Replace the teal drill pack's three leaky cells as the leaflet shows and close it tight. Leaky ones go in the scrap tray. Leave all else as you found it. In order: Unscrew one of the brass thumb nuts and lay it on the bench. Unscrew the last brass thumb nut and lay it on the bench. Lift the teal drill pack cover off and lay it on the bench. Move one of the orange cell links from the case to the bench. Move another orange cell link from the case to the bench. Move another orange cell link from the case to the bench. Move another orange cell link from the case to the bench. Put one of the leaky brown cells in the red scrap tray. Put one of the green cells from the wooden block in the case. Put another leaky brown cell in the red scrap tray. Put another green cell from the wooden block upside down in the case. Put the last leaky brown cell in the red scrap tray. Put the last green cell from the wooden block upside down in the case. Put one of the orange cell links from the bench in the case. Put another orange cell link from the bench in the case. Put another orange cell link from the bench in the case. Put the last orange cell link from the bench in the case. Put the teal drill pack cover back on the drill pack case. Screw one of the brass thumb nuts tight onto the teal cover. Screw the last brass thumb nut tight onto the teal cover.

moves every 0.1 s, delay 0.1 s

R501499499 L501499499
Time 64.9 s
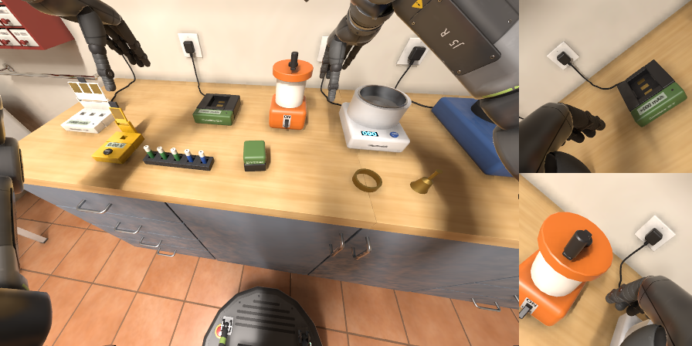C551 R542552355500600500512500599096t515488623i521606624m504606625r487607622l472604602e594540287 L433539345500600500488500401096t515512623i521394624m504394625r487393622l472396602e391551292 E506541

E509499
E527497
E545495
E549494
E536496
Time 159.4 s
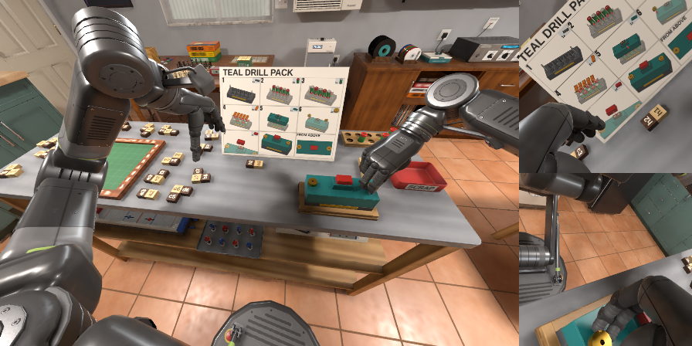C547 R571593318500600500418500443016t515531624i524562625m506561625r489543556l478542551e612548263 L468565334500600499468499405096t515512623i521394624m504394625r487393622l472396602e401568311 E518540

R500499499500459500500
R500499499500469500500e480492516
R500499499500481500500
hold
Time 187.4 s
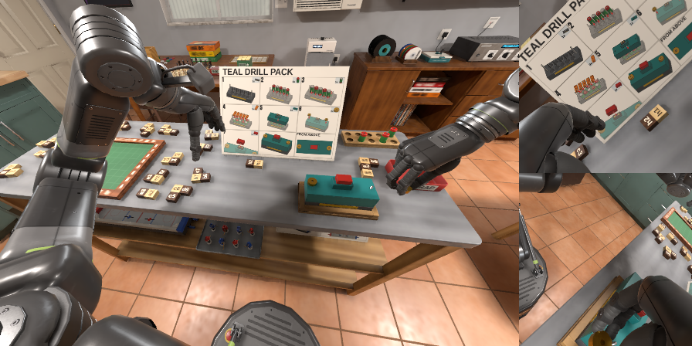C547 R580584308500600500400500496016t515531624i524561625m507563625r490543556l478542551e625539239 L468565334500600499468499405096t515512623i521394624m504394625r487393622l472396602e400567311 E518540

R506515491500538500500e513505461
R506515492500538501500e511505462
R505515493500538501500e508504466
R505517494500538500500e506503470
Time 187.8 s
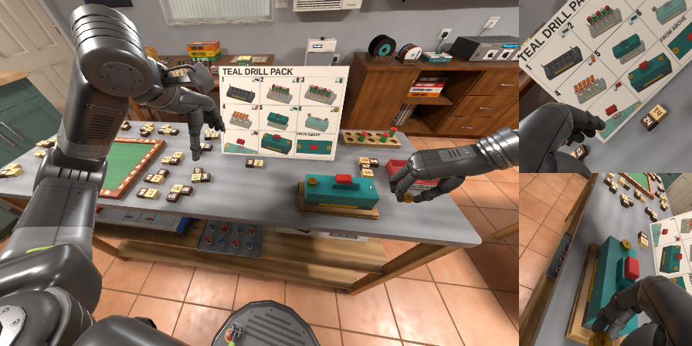C547 R583589305500600500410500543016t515531624i524561625m505563624r490543556l478542551e630540224 L468565334500600499468499405096t515512623i521394624m504394625r487393622l472396602e400567311 E518540

R504518495500537500500e504502475
R503519495500537500500
R502520496501536500500
R501520496501534500500
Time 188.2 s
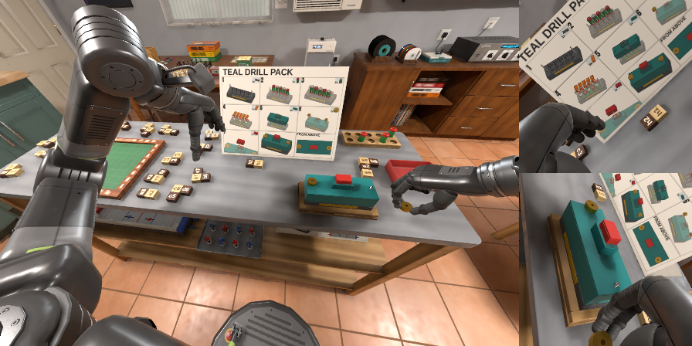C547 R584596303500600500441500580016t515531624i524561625m505563624r490543556l478542551e632541215 L468565335500600499468499405096t515512623i521394624m504394625r487393622l472396602e400567311 E518540

R501518498500529500500
R501517498500523500500
R500516499500513500500
R500517499500506500500t501509498i499494498m501496499
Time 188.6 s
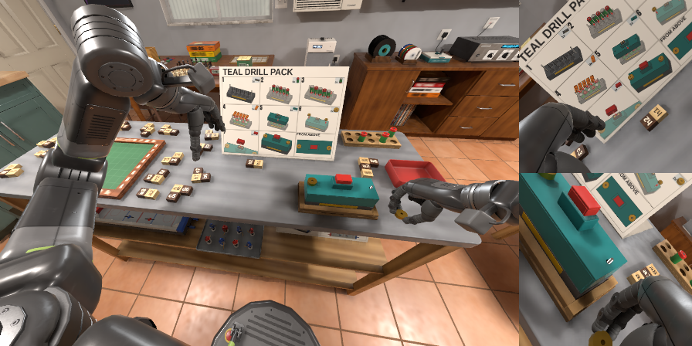C547 R585604302500600500475500597016t515531624i524561625m505563624r490543556l478542551e632542213 L468565335500600499468499405096t515512623i521394624m504394625r487393622l472396602e400567311 E518540

R500516500
R500514500e502508504
R499508499e501507501
hold
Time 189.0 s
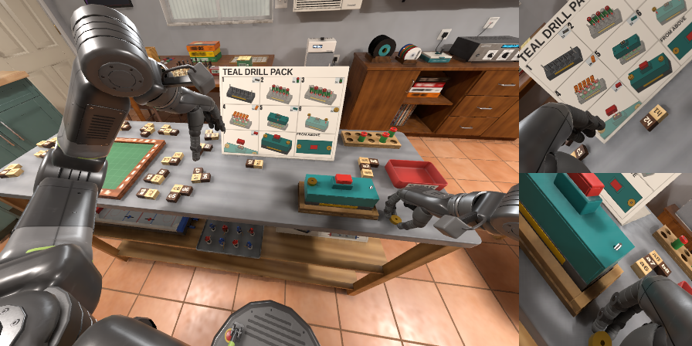C547 R585610302500600500480500598017t515530624i524561625m506563625r490543556l478542551e632545214 L468565335500600499468499405096t515512623i521394624m504394625r487393622l472396602e400567311 E518540

hold
hold
hold
Rt501505499i500497499m500498499
Rt500501500i500500501m500499500
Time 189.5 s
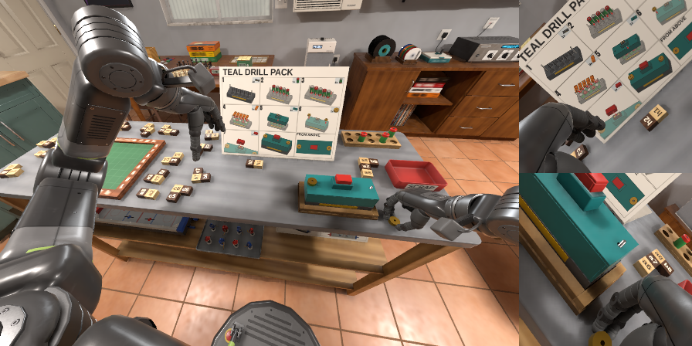C547 R585611302500600500480500598017t515530624i524561625m506563625r490543556l478542551e633546214 L468565335500600499468499405096t515512623i521394624m504394625r487393622l472396602e400567311 E518540

Rt500499500i500501500m500501500
Rt500498500i499502500m500502500
R500500500t500498500i500503500m500503500
Rt500498500i500503500m500503500
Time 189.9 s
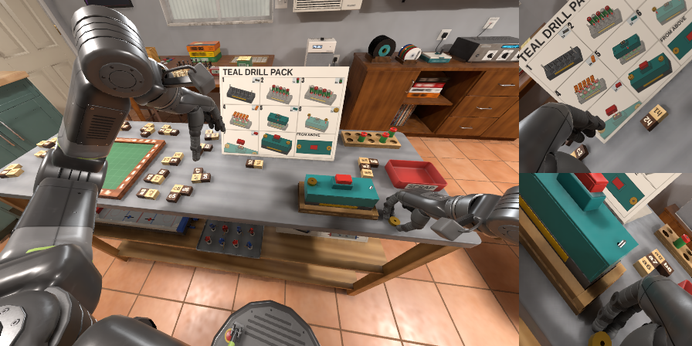C547 R585611302500600500480500598021t514528624i524563626m506565625r490543556l478542551e633546214 L468565335500600499468499405096t515512623i521394624m504394625r487393622l472396602e400567311 E518540

Rt500492500i500510500m500506500r500498503l501498502
Rt500492500i500511500r500499503l500499502
Rt501492500i500510499m500504500r500498507l500499504
Ri500506499l500499503
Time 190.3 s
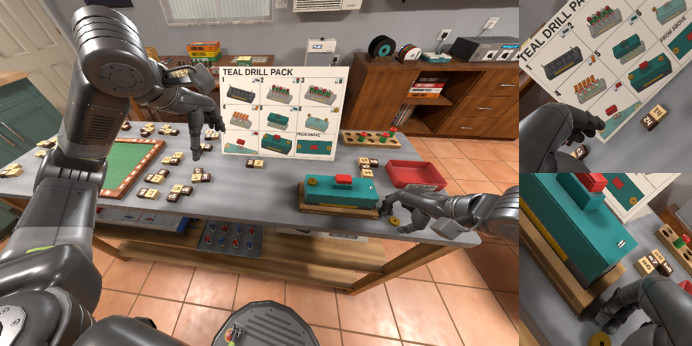C547 R585611302500600500480500598035t514521624i524572625m507571625r490542559l478541553e633546215 L468565335500600499468499405096t515512623i521394624m504394625r487393622l472396602e400567311 E518540

R500499499t501497500i500502500r500500504l501497504
Rt501500500r500499504l501499505
R500498499t500502500i500497500
Rt500503500i500499500m500499500
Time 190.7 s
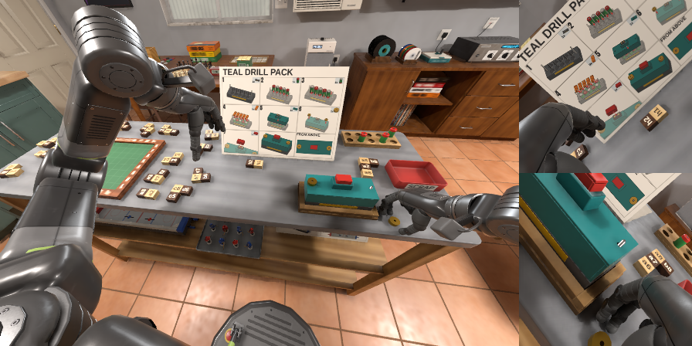C547 R585611302500600500480500598039t516519624i524575625m507572625r490540566l479539559e633546214 L468565335500600499468499405096t515512623i521394624m504394625r487393622l472396602e400567311 E518540

R499497499t500510499i500497500m500496499r500500498l500500499
R499497499t501515497i499494499m500493498r500500497l500500497
R499492499t500499500i500501500m500501500r500501500l500500501
R500485499i500500501m500504501r500500502l500500502
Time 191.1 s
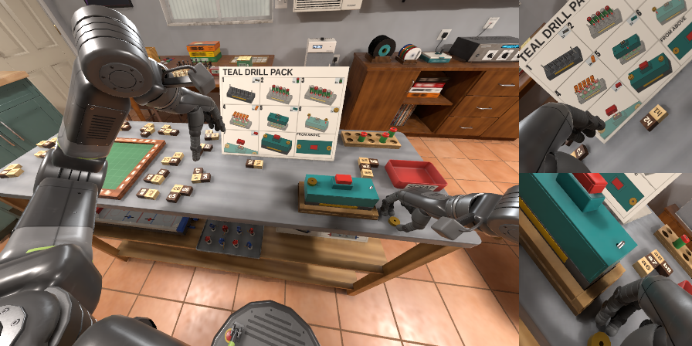C547 R585611302500600500480500598023t516530623i523571625m507567624r490540564l479539558e633546214 L468565335500600499468499405096t515512623i521394624m504394625r487393622l472396602e400567311 E518540

R500476500500503500500t499491502l500500502
R499469500500509500500
R495464501500517500500t500499500
R490461503500526499500
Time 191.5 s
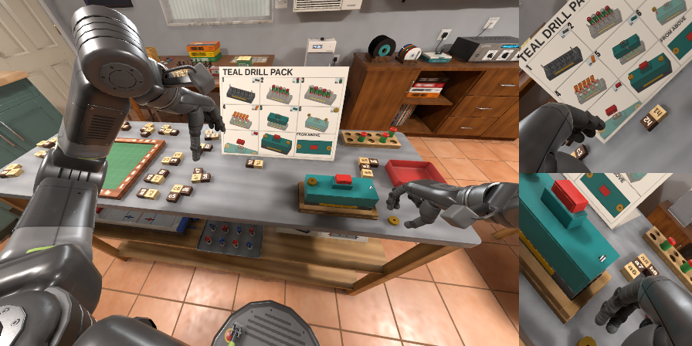C547 R585602302500600500487500599036t515521625i523572626m507572625r490540566l478539560e632544213 L468565335500600499468499405096t515512623i521394624m504394625r487393622l472396602e400567311 E518540

R484462505500533499500e489467529
R478466508500538500500
R474472509500539500500
R472477510500539500500
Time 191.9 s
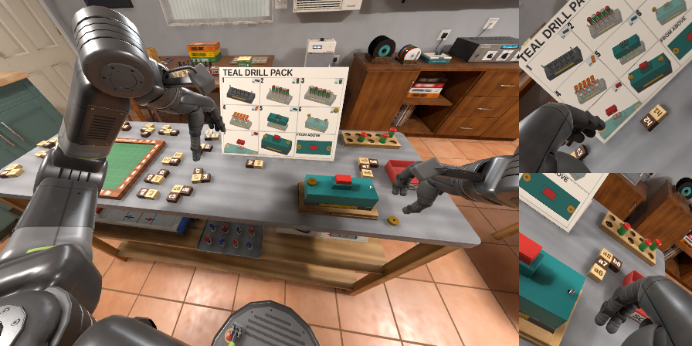C547 R579589305500600500530500595035t515522624i523572626m507572625r490540566l479539560e629534223 L468565335500600500468499405096t515512623i521394624m504394625r487393622l472396602e400568311 E518540

R472482511500539499500e460462557
R471485511500539500500
R470488511500539500500
R469490511500539500500
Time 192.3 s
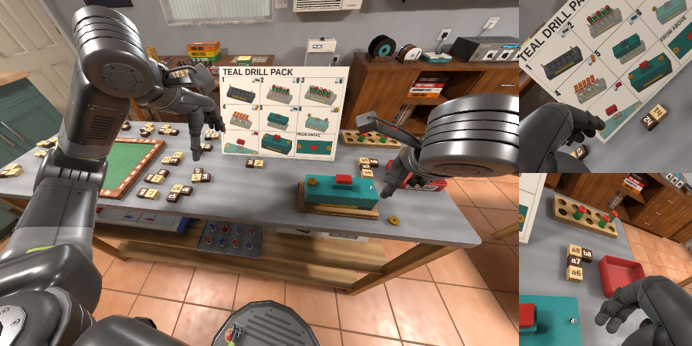C547 R569582309500600500572500569035t515522624i523572626m507572625r490540566l479539560e616520243 L468565334500600499468499405096t515512623i521394624m504394625r487393622l472396602e401567311 E518540

R469493511500539500500e445483546
R469495511500539500500e441479537
R469496511500539500500e437478530
R468497511500539500500e437484527
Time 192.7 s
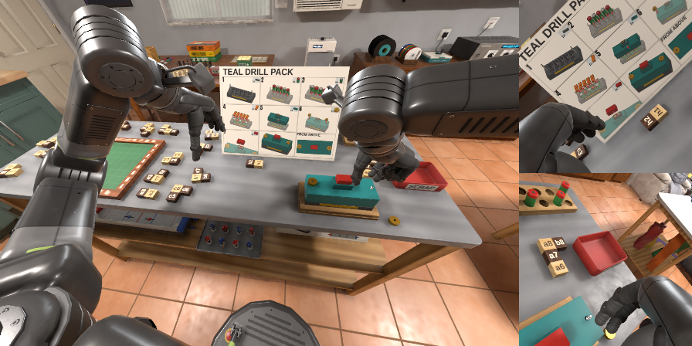C547 R557580314500600500597500525035t515522624i523572626m507572625r490540566l479539560e596512260 L468565334500600499468499405096t515512623i521394624m504394625r487393622l472396602e401567311 E518540

R467499512500538500500e442497527
R465501513500538500500e449511529
R465503513500536500500e457522529
R467504512501532500500e466529528
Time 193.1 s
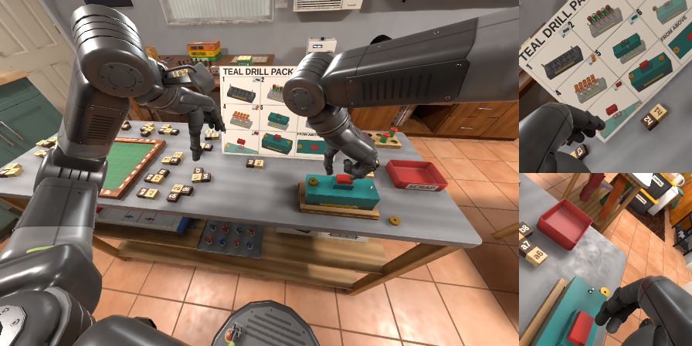C547 R544580319500600500597500475035t515522624i523572626m507572625r490540566l479539560e575510271 L468565334500600499468499405096t515512623i521394624m504394625r487393622l472396602e401567311 E518540

R473505510501525500500e475530523
R479504507500518501500
R487503504500511501500
R494500502
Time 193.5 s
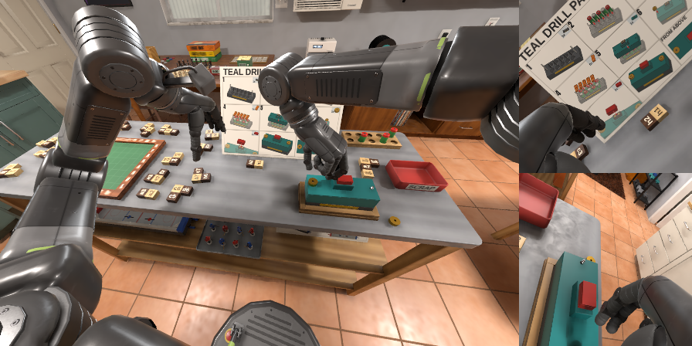C547 R534582323500600500584500446035t515522624i523572626m507572625r490540566l479539560e564520280 L468565334500600499468499405096t515512623i521394624m504394625r487393622l472396602e401567311 E518540

R498500500
hold
hold
R501506499
R501513499e505512504
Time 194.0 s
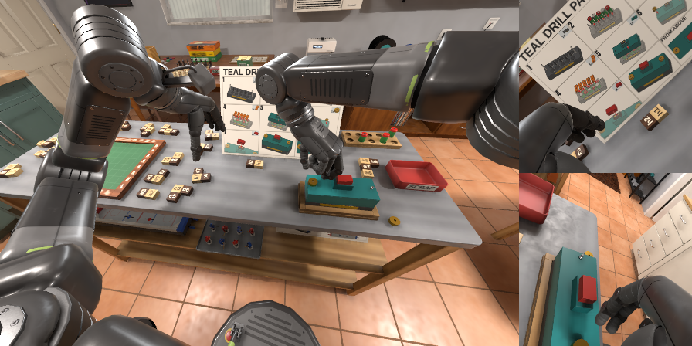C547 R533582323500600500583500445035t515522624i523572626m507572625r490540566l479539560e562521281 L469565334500600499468499405096t515512623i521394624m504394625r487393622l472396602e401567311 E518540

R502520498
R502522498
R501520499e499508503
R500516499e496504502
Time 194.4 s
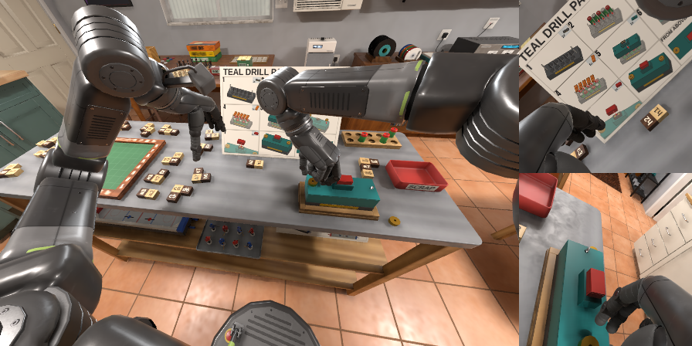C547 R533589323500600500583500445035t515522624i523572626m507572625r490540566l479539560e563526282 L469565334500600499468499405096t515512623i521394624m504394625r487393622l472396602e401567311 E518540

R500509499e496500500
Re498500500
hold
hold
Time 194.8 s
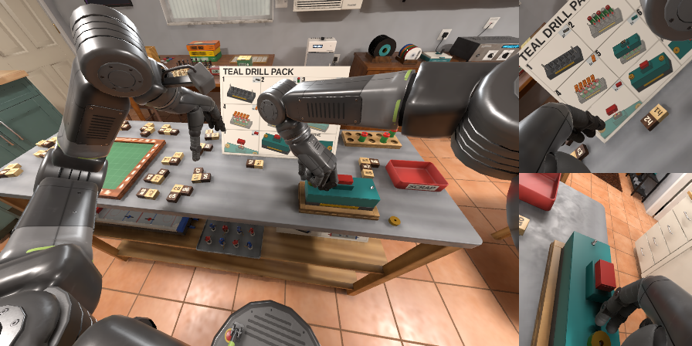C547 R533593323500600500583500445035t515522624i523572626m507572625r490540566l479539560e563526283 L468565334500600499468499405096t515512623i521394624m504394625r487393622l472396602e401567311 E518540

Ri500500499
Rt500505500i500494499m500495500
hold
Ri500496500m500495500
Rt500504500i500497500m500495500
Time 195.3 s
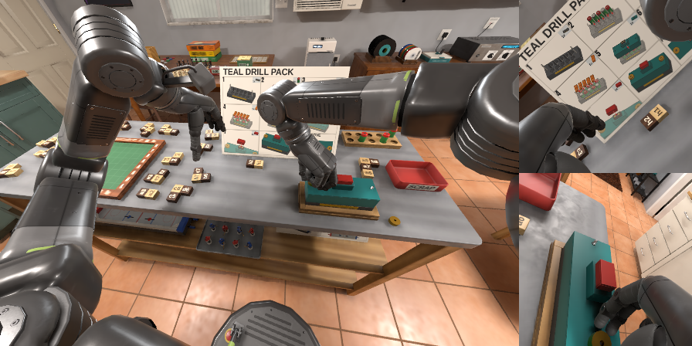C547 R533593324500600500583500445028t515525624i523567625m507568625r490540566l479539560e563526283 L468565334500600499468499405096t515512623i521394624m504394625r487393622l472396602e401567311 E518540

Ri500497500m500495500
Rt500504500i500496500m500495500
Rt500504500i500497500m499500500
Rt500499500i500499500m500501500
